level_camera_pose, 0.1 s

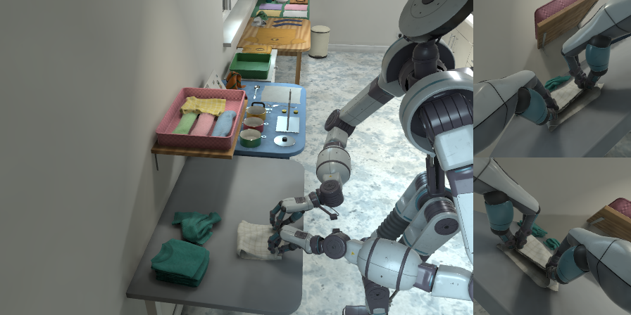R 147 1117 1179, -54 84 -7, -83 -55 -12, 0, tips 19 46 154, 30 62 155, 5 61 154. L 136 1120 1062, -49 84 22, 77 54 -35, 0, tips 19 -48 154, 31 -63 155, 6 -62 154. Base. Camera 1892, -1 56 83, 100 1 0
R537779545446584493417445488000t500500500i500500500m500500500 L534780515451584522577554465000t500500500i500500500m500500500 B500500500

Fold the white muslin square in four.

R537780545446584493417445488000t506535486i498478490m502489494 L534780515450584521577554465000t505466485i497524489m501509495
